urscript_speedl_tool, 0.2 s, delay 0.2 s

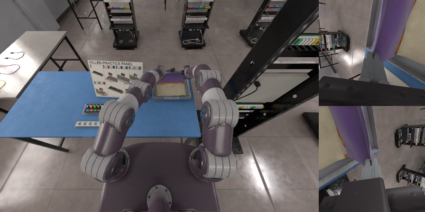R 207 676 722, 1 71 71, -1 -71 71, 2. L 6 670 717, 0 69 72, 0 72 -69, 2. Base. Camera 848, 0 86 52, 100 0 0

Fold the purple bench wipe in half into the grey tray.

speedl(in_tool([-0.003, 0.008, 0.013, -0.06, 0.01, -0.02]), a=5) # right
rq_move(253) # right
speedl(in_tool([0.004, -0.004, 0.015, 0.06, 0.00, 0.01]), a=5) # left
rq_move(250) # left
set_base([0.000, 0.000, 0.00])
